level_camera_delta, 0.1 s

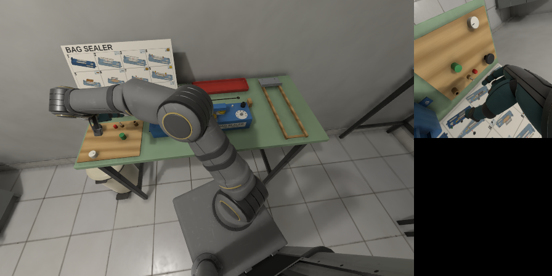R -346 468 395, 44 70 57, -88 45 13, 39, tips 13 4 105, 13 74 105, 6 37 62. Base. Head -25 57. Camera 1374, 0 84 54, 100 0 0

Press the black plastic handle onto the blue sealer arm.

R475513505491516516500t500500500i500500500m500500500 B500500500
